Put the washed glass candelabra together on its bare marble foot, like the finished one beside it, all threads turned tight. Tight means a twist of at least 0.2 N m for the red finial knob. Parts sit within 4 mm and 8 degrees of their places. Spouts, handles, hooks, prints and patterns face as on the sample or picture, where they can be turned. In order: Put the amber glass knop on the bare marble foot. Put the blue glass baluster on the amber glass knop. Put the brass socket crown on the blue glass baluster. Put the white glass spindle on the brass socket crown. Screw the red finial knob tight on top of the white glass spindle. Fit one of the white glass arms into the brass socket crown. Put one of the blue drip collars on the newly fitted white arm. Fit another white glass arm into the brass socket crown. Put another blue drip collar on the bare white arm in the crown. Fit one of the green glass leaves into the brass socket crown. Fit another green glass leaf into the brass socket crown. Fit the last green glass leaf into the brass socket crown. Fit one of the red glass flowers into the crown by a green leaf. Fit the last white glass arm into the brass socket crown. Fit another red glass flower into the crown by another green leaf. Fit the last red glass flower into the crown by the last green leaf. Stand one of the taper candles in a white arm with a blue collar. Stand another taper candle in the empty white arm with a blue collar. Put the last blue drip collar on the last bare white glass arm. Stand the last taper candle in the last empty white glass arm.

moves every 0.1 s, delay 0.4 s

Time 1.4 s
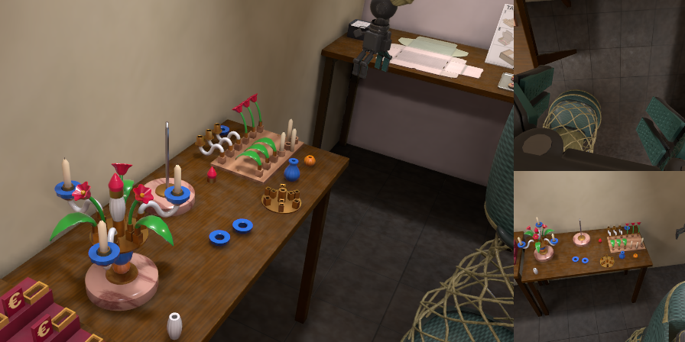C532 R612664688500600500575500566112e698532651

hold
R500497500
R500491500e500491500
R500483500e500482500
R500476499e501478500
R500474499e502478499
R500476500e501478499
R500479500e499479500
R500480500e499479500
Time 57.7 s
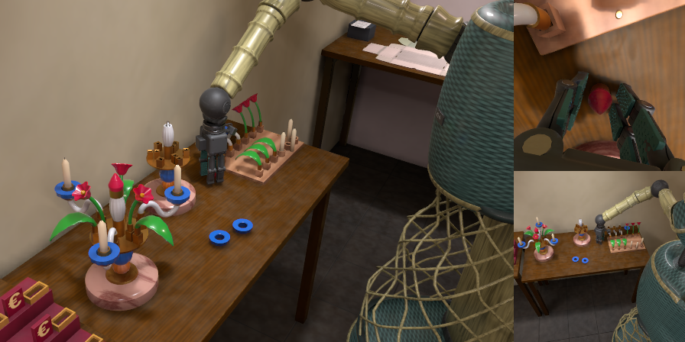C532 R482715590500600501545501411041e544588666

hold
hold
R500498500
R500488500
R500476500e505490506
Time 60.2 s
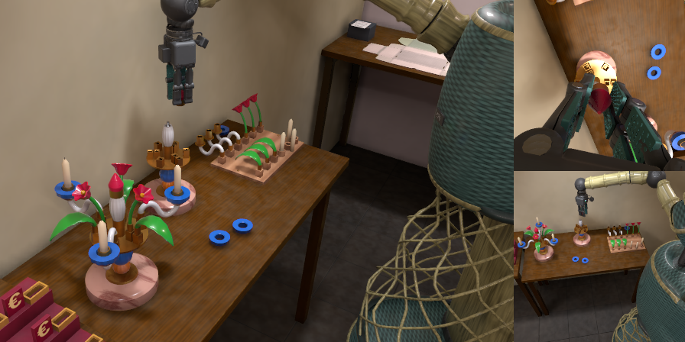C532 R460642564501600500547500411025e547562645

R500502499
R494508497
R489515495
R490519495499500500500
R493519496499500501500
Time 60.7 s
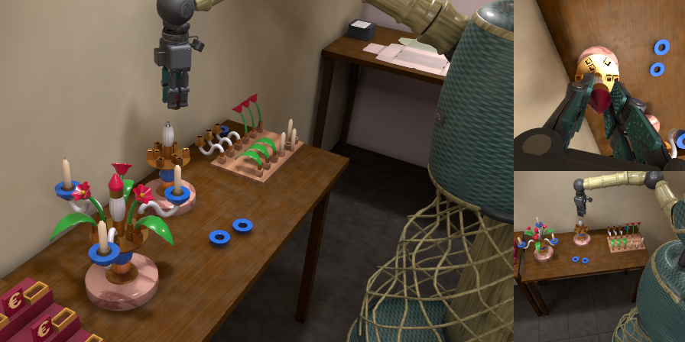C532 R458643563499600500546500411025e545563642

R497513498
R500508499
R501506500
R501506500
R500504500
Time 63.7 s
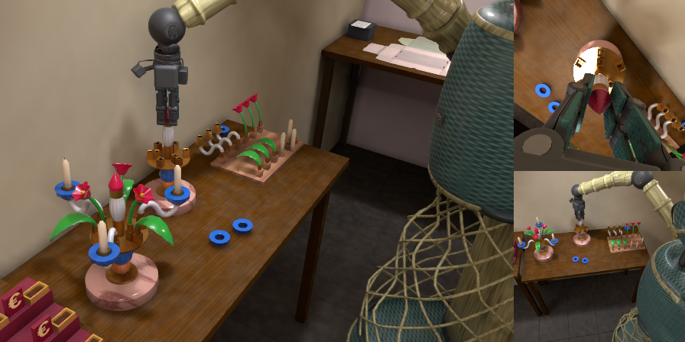C532 R454655561500600500509500600025e552546606

R500503499500553500500
R500503500500554500500
R500503500500554499500
R500503500500551499500e505504475
R500503500500547499500e503504483
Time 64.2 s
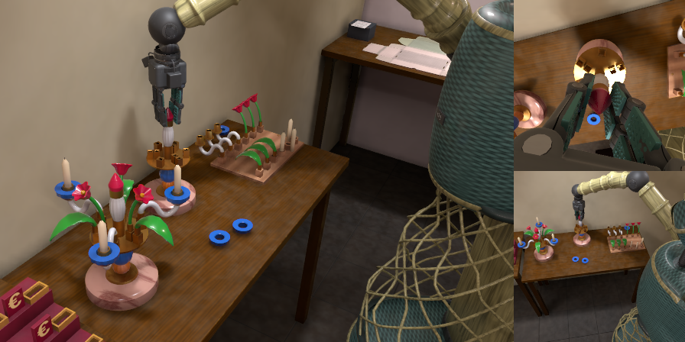C532 R454655561500600499590500544025e556544592

R500503500501535499500e500502495
R500503500501516499500
R500503500500504499500
hold
hold
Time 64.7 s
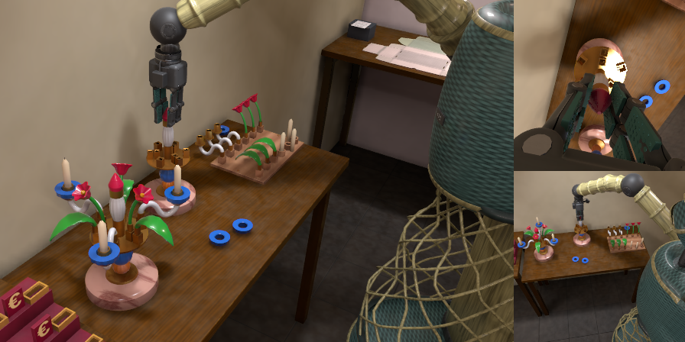C532 R454655561499600499588500453025e560544579

R500504500500499499512
hold
hold
R500500499
R501498499500488500500
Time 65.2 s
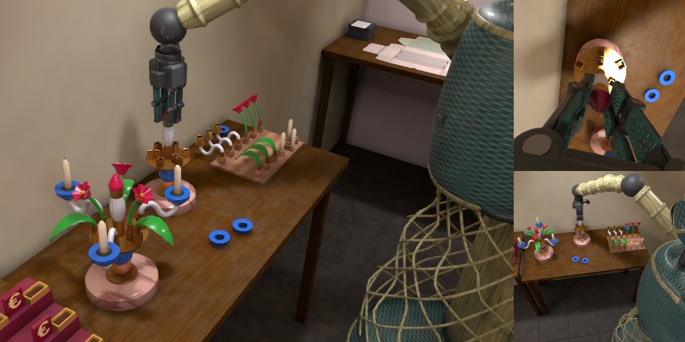C532 R454655561499600499584500445025e560543579

R501499499500467500500
R500500501500452500500
R500500501500448500500
R500500500500448500500e493501530
R501500499499447500500
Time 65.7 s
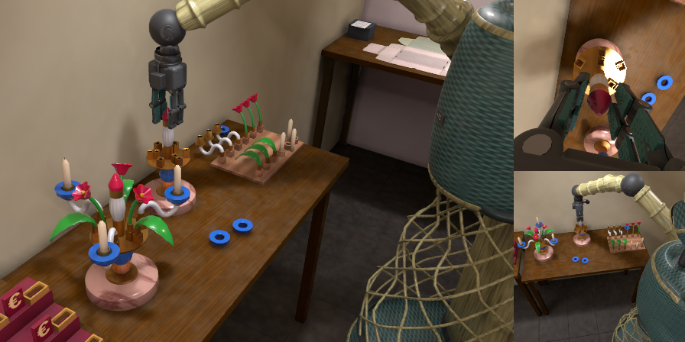C532 R454655561500600499591500458037e559544580

R500500500499447500500
R500499501500448501500
R500499500500448501500
R501499499500448500500e493509526
R500500500500448500500
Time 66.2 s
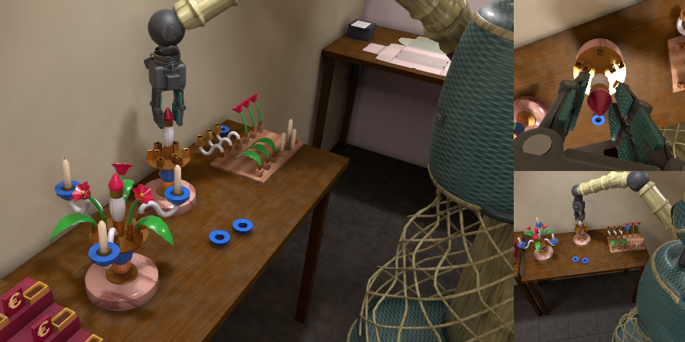C532 R454656561501600499584500554037e555544595

R500500501500448500500
R500500499500447500500
R501500499500447500500
R500500500500448500500e494512523
R500500500499449500500
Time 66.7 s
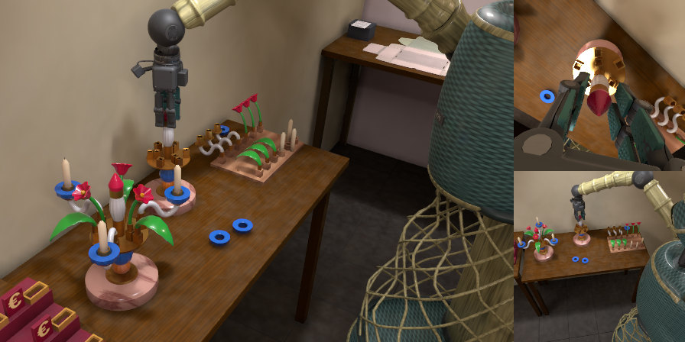C532 R454656561501600500501500600037e551548608

R500500500499448500500
R500499500500447501500
R501500499500447500500e495513518
R501500500500448500500
R500501501500448501500
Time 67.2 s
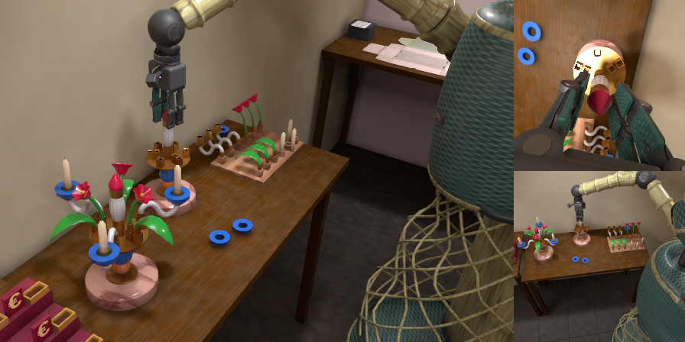C532 R454656561501600501416500555037e548554620

R500500500500448500500e496515516
R500499499500448500500
R500501500500448500500
R500500499500448500500
R501500499499448500500e496516514
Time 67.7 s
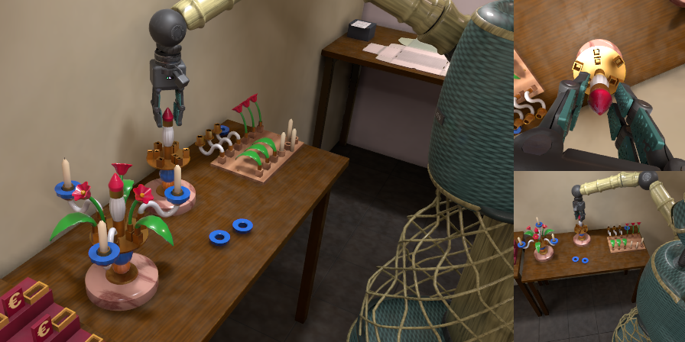C532 R454656562499600501409500458037e545560629

R501500500499459500500
R500500501500481501500
hold
R500499499500500500500
hold
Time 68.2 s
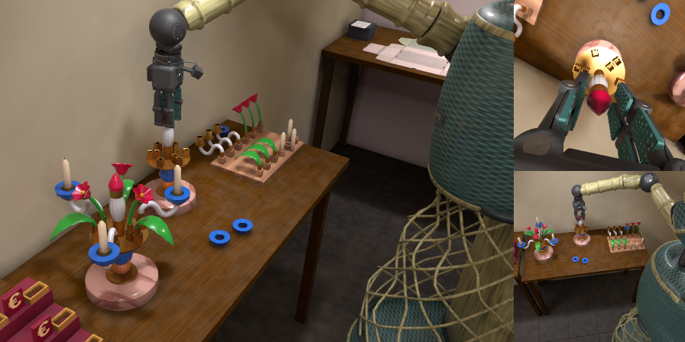C532 R454655561499600500483500401037e543568636

hold
hold
R501499499500500500463
hold
hold
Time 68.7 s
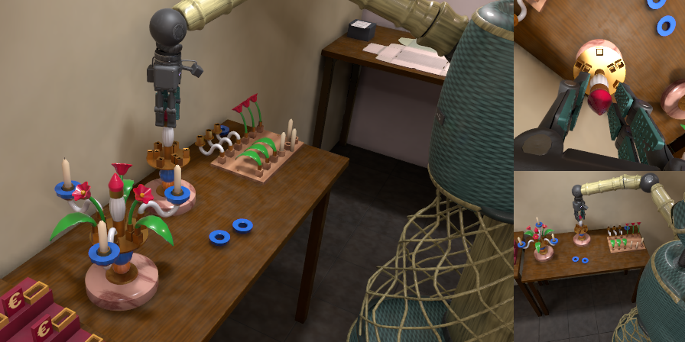C532 R453656561499600500493500400037e542569637

hold
hold
hold
R500500500500504500500
R500500500500523500500
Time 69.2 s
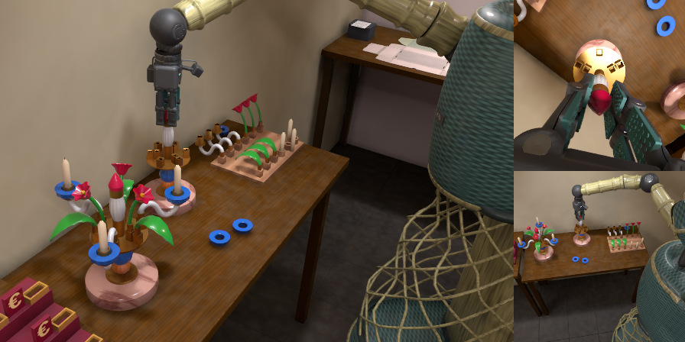C532 R454655561499600500493500400025e542569637

R500500500500542500500e502490492
R500500500500550500500
R500501500500553499500
R500501500500553499500e503488486
R500501500500552499500
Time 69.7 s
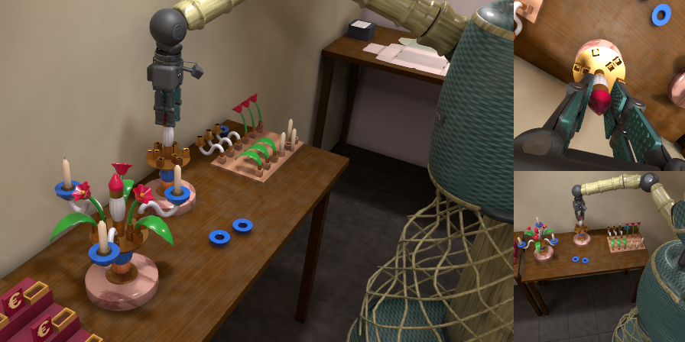C532 R454655561499600500470500405024e543567636

R500501500500552499500e503488485
R500501500501553499500
R500501500501553499500e503490483
R500501500500553498500
R500501500500552498500
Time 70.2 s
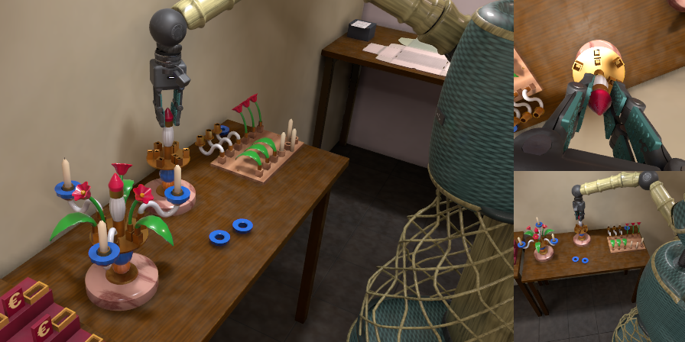C532 R454655561499600500404499474024e545560630

R500501500500552498500
R500501500500553498500
R500501500500553499500e504492481
R500501500500552499500
R500501500500552499500
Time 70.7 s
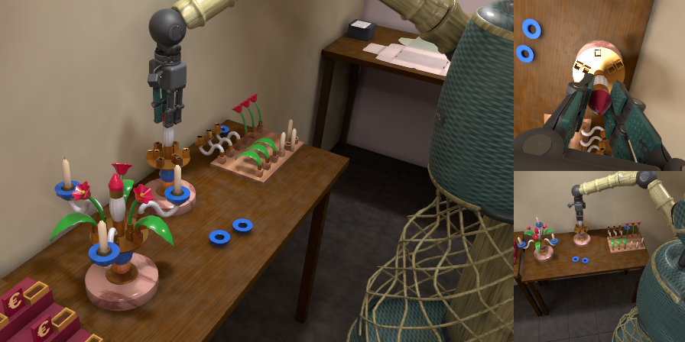C532 R454655561500600501426499567024e548553621

R500501500500553499500
R500501499500553499500
R500501499500552499500e505494478
R500501500500553499500
R500502500500552499500
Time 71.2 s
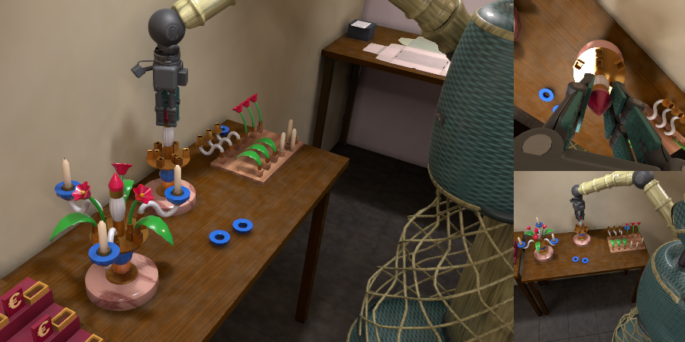C532 R454655561501600500517500598024e551548609

R500502500501553499500
R500502499501552499500
R500502499501552499500e506501474
R500502500501552499500
R500502500500549498500
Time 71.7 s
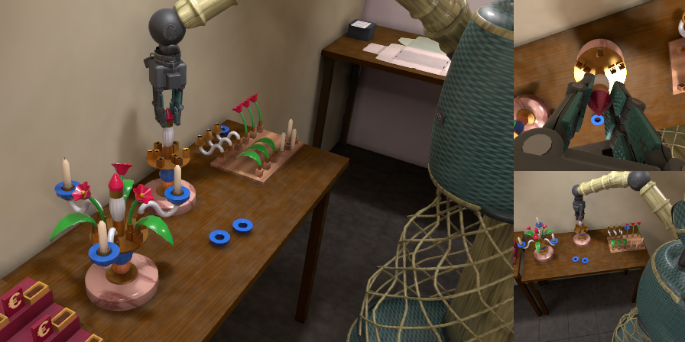C532 R454655561500600498592501538024e555544596

R500502500500530498500
hold
R500502500500501499500
hold
hold
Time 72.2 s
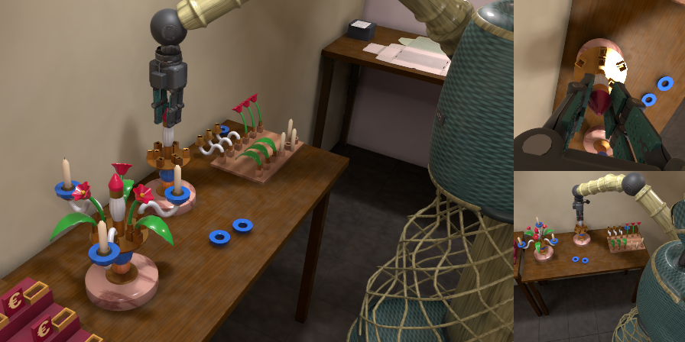C532 R454655561499600499585501448024e559543582

R500502499500500499513
hold
R500501500500499499500
hold
R501499500500496500500
R501500499500477500500
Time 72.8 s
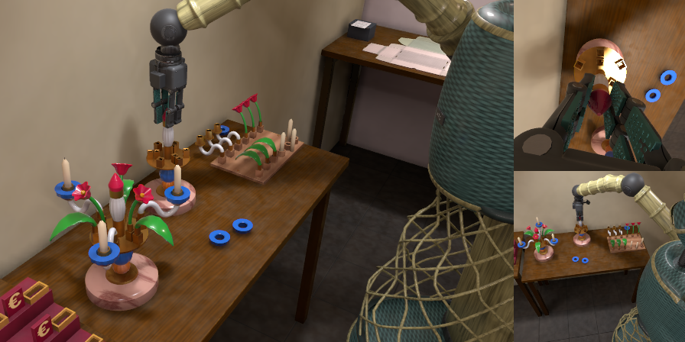C532 R454655561499600499583500444027e560544580

R500500500500458500500
R500500500500449500500
R500500501500448500500
R500500500500448500500e492503530
R500499499500448500500
